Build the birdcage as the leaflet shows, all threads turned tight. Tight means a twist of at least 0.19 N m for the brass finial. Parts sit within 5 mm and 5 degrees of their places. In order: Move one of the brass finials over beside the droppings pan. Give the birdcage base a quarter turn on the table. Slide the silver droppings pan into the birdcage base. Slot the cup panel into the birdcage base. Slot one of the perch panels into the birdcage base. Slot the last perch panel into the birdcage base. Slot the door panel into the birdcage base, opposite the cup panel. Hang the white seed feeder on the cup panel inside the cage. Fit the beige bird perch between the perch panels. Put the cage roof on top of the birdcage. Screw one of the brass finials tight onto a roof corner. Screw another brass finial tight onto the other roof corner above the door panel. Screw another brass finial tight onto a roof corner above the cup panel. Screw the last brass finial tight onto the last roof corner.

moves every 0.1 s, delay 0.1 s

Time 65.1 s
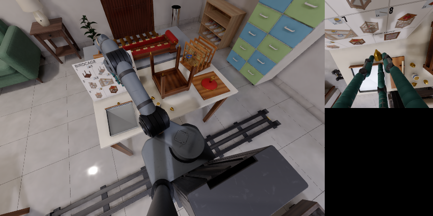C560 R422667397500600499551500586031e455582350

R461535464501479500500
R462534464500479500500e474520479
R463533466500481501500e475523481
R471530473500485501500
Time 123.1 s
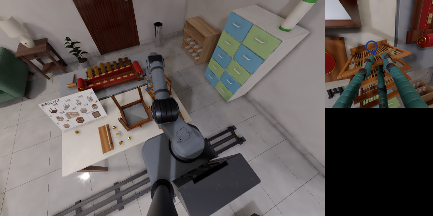C560 R473715443486596523412477541029e490608379

hold
hold
hold
hold
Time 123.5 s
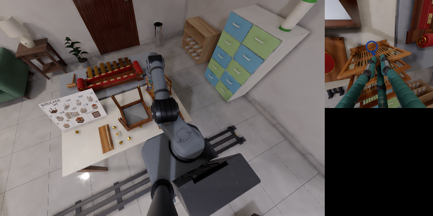C560 R473715443486596523412477541015e490608379

hold
hold
R500495499
R500489499
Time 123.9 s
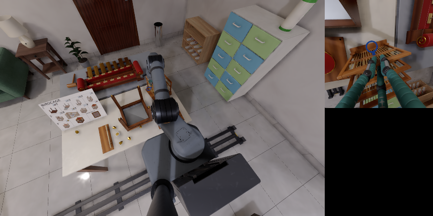C560 R473715443486596523412477541014e491608379

R500479500
R501469499
R503459495499500500500
R506453491e502461487
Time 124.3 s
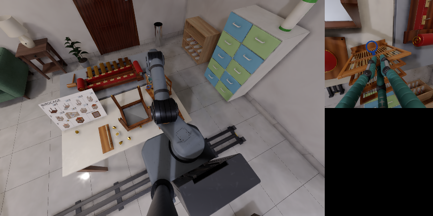C560 R474706442486596523412477541014e491601378

R509447488e503458482
R510444485
R511442483
R512443483
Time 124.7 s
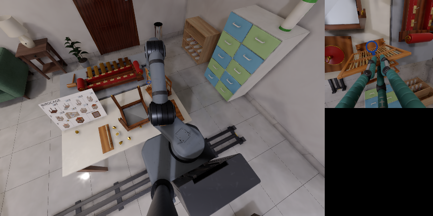C560 R477684438486596523412477541014e492582371

R512443484
R510444484499499500500
R504450483499496500500
R495459483499491500500
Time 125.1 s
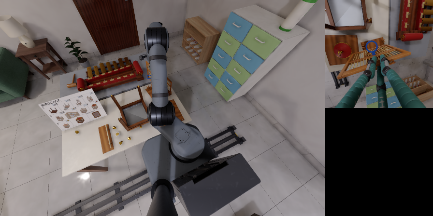C560 R482660430486596523412477541014e495565360

R483471483499485500500
R471482483499480500500
R461492483499475500500
R455499482500471500500
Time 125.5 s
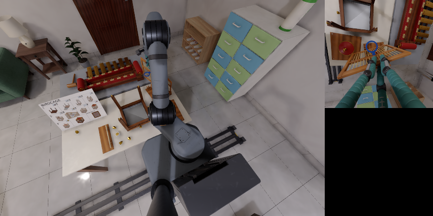C560 R475646423481596519405477522014e494557353

R453502481500470501500
R452502481500470501500
R453501482500471500500
R453501482499470500500
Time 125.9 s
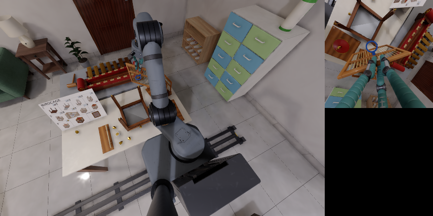C560 R455646415475596509405478479014e487559354

R453501482499470501500
R453502482500470501500
R455502483500472501500
R459501483500474501500
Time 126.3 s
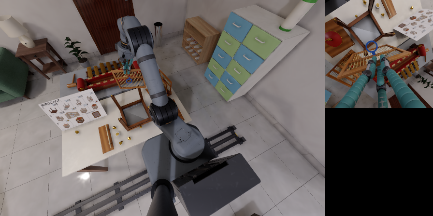C560 R435647407475597497423478440014e477565357

R470501488500481501500
R481501493500488501500
R492500497
hold
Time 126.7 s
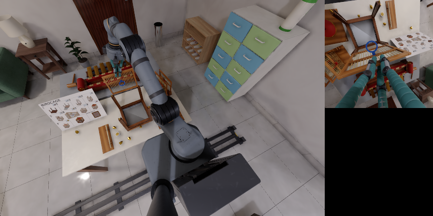C560 R421647402476597489445477420014e469574360

R500499500500500500500
hold
hold
hold
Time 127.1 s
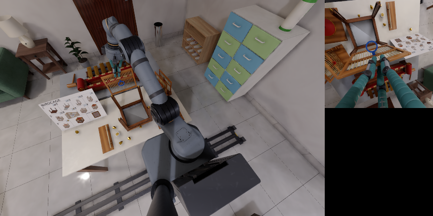C560 R420647402476597489446477419014e469575360

R500500500
R500501500501500500500
R499503500
R499504499501500499500
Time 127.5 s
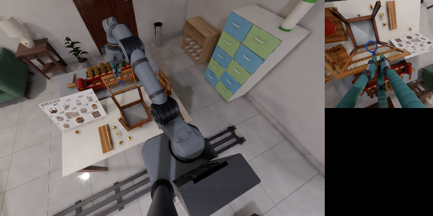C560 R420648402476597489446478419014e469574360

R499504499
R499504499501499499500
R499505499502499499500
R499505499
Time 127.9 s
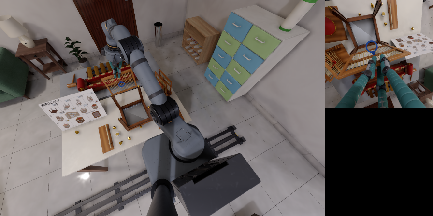C560 R420650402478597491446480418014e468574359

R499504500
R500505500
R500506500
R500505500
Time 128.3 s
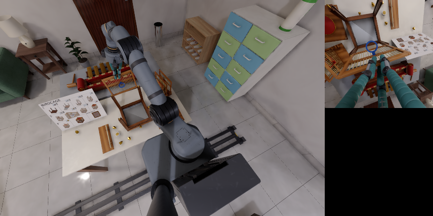C560 R419652401478597491446481418014e467574359

R500500500
R500500500
hold
hold
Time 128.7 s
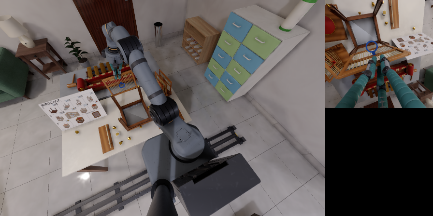C560 R420652401478597491446481418014e467574359

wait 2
R500499500
R500498500
R501496500
R501495501
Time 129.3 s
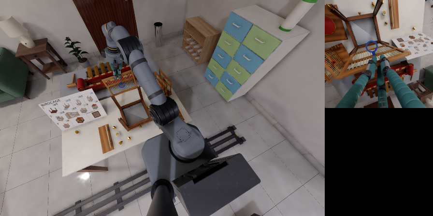C560 R420652401478597491446481418014e467574359

R500495501
R500497500
hold
R500499500
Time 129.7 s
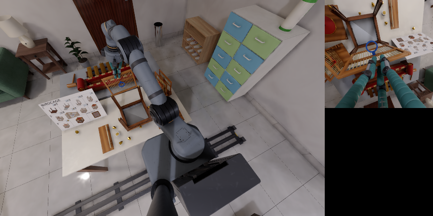C560 R420651402478597491446481418014e467574359

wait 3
R500500500
R500501500
R500502501500500499500
R500504501
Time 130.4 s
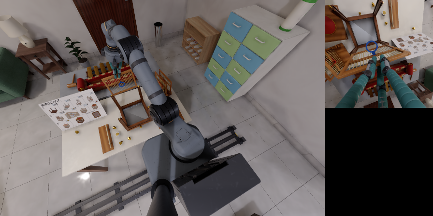C560 R420651402478597491446481418014e467574359

R500505501
R500505501
R500504500
R500504500
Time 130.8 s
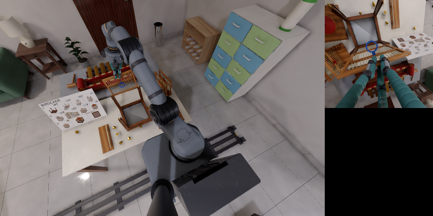C560 R420653402479597491446481418014e467575359

R499504499
R498504499
R499504499
R500504499
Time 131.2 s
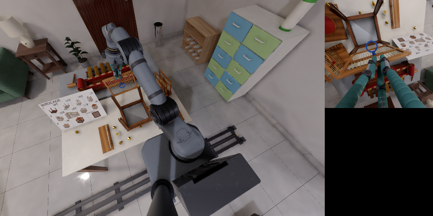C560 R419654402479597491446481418014e466576359

R500503499
R500502500
hold
hold
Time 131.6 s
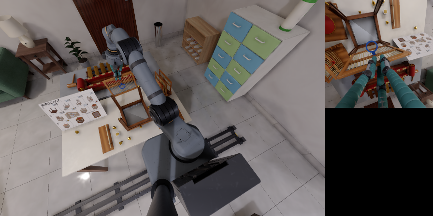C560 R419656402479597492446481418013e466576359

hold
R501503500
R502507500499501501500
R502513501
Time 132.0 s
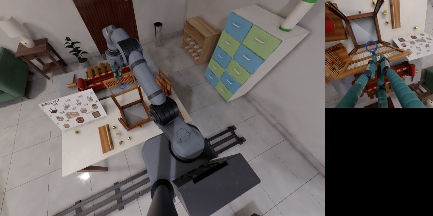C560 R419657402479597492446481418013e466576360

R503520501499500501500
R503529500499500501500
R503537500499500501500
R502544500
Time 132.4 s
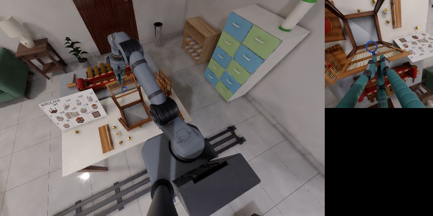C560 R420667402477597490446479418014e467578361

R501548500
R500550500
R501550499
R501544499
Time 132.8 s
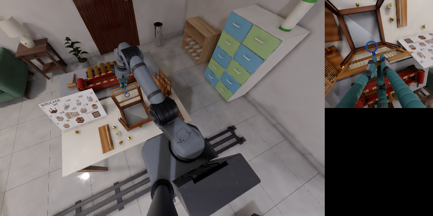C560 R421688403477597490446479418014e465588365

R501538499
R500527499
R500517499
R501509499
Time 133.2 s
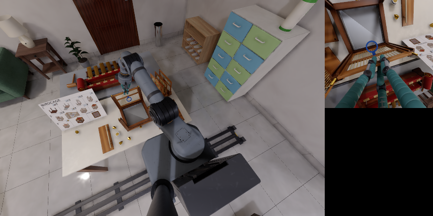C560 R421702403477597490446479418014e464599367

R501505499500500500518
hold
hold
R499500500
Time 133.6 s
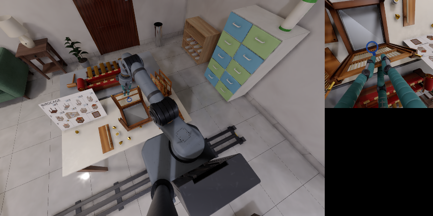C560 R421704403477597490446478418024e463601368

hold
hold
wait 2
R500494500
R501487500500500500503
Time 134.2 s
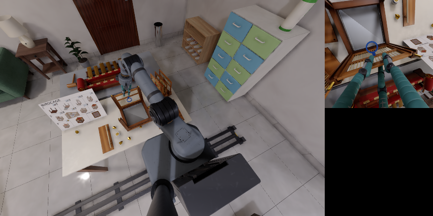C560 R421704403477597490446479418032e463601368

R502477502500502500500
R506469505500504500500
R519470514500511500500
R533476525500520500500
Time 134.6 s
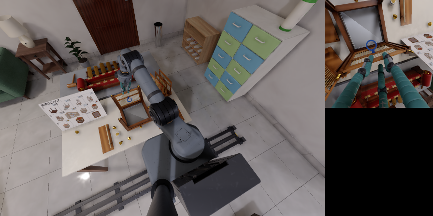C560 R422695404476597491444479420035e465593367

R544481533499527500500
R549484537499529500500
R550488538500531500500
R549494536500531500500
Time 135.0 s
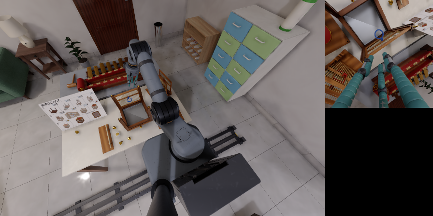C560 R439686417474597500419478445035e476584370

R547504536500531500500
R547514536500530500500e521516511
R548523536500531500500e521523514
R546528534500530500500e521527514
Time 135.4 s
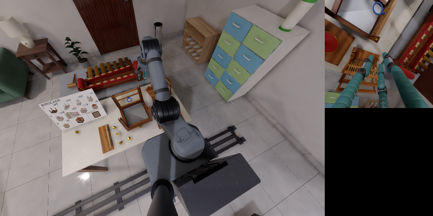C560 R460687432476597511403478488035e488586375

R545529533501530499500
R541526531501527499500
R531520524501521500500
R519513515501513500500
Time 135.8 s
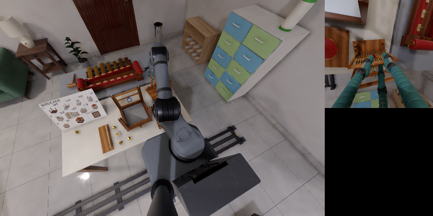C560 R480699446483597519407478530035e497598381

R508506507501506499500
hold
R499500500501500500500
hold
